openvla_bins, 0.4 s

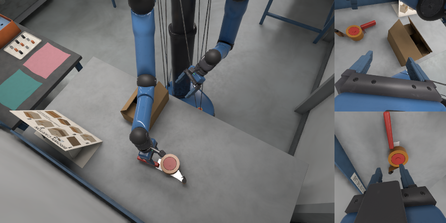R -66 227 1044, 22 56 80, 33 -82 47, 50. L 84 -121 1111, -60 61 53, -46 -79 40, 94. Base. Camera 1239, -5 -43 -90

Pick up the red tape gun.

129 140 153 128 128 128 137 130 140 153 128 128 128 255 128 128 128
